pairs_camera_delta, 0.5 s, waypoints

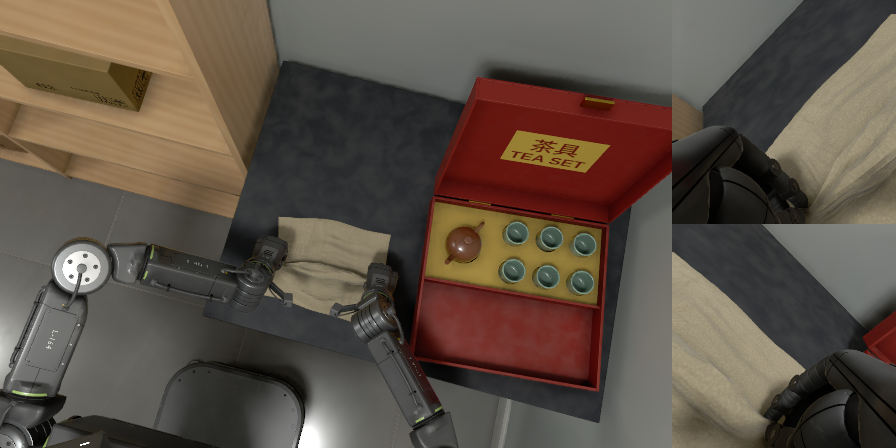R 82 128 1262, 0 22 98, 23 -95 21, 0, tips 15 39 102, 20 48 106, 4 45 104, -8 36 47, -18 35 43. L -127 77 1274, 0 22 98, -32 92 -21, 0, tips 13 -33 103, 20 -42 105, 5 -45 104, -8 -37 47, -18 -35 43. Base. Camera 1293, 0 -23 -97

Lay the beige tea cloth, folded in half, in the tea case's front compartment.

R: position x=+2 y=-7 z=-22 rotation rx=+1.4 ry=+0.4 rz=-0.1 thumb thumb_x=+0 thumb_y=+10 thumb_z=-5 index index_x=-2 index_y=-10 index_z=-4 middle middle_x=+0 middle_y=-5 middle_z=-2 ring ring_x=+0 ring_y=-1 ring_z=+0 little little_x=+1 little_y=-1 little_z=+1 | L: position x=+1 y=-7 z=-24 rotation rx=+1.4 ry=+0.8 rz=-0.2 thumb thumb_x=+2 thumb_y=-14 thumb_z=-6 index index_x=-3 index_y=+9 index_z=-4 middle middle_x=+0 middle_y=+6 middle_z=-3 ring ring_x=+0 ring_y=+0 ring_z=+0 little little_x=+0 little_y=+1 little_z=+0 | base forward=+0 left=+0 turn_left=+0.0
